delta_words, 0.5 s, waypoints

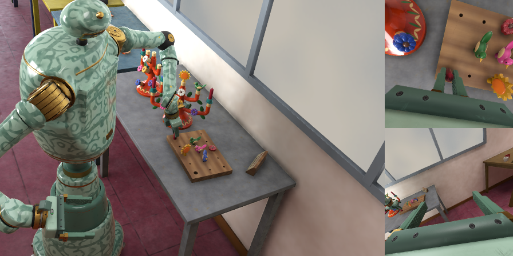R -161 969 777, 94 21 27, 25 12 -96, 110. L 103 1249 1568, 25 96 12, 42 1 -91, 16. Base. Camera 2112, 9 61 79, 99 -15 0

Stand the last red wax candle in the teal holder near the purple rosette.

R right 0 L left 1 up 22 tipaway 0 close 4 B500500500
